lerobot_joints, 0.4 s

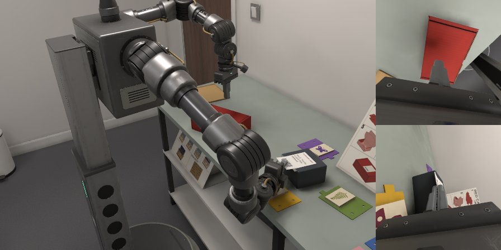R joints 28 67 -108 90 68 12 -18, 442 -427 79, 89 44 -8, 10 -3 99, 0. L joints 99 -1 -112 88 -67 9 108, 507 11 168, 0 0 -100, -95 -32 0, 0. Torso joints 805. Base. Camera -273 -1158 809, 39 78 -48, 87 -48 -8
{"right_j1.pos": 27.7, "right_j2.pos": 66.9, "right_j3.pos": -107.5, "right_j4.pos": 90.3, "right_j5.pos": 68.3, "right_j6.pos": 12.3, "right_j7.pos": -18.3, "right_grip.pos": 0, "left_j1.pos": 98.6, "left_j2.pos": -0.9, "left_j3.pos": -112.4, "left_j4.pos": 88.2, "left_j5.pos": -67.5, "left_j6.pos": 9.2, "left_j7.pos": 108.0, "left_grip.pos": 0, "t1.pos": 804.9, "forward.pos": 0.0, "left.pos": 0.0, "turn_left.pos": 0.0}

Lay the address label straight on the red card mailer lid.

{"right_j1.pos": 28.9, "right_j2.pos": 69.9, "right_j3.pos": -107.8, "right_j4.pos": 95.6, "right_j5.pos": 66.9, "right_j6.pos": 11.8, "right_j7.pos": -20.6, "right_grip.pos": 0, "left_j1.pos": 98.6, "left_j2.pos": -0.8, "left_j3.pos": -112.4, "left_j4.pos": 88.4, "left_j5.pos": -67.5, "left_j6.pos": 9.1, "left_j7.pos": 108.1, "left_grip.pos": 0, "t1.pos": 805.0, "forward.pos": 0.0, "left.pos": 0.0, "turn_left.pos": 0.0}
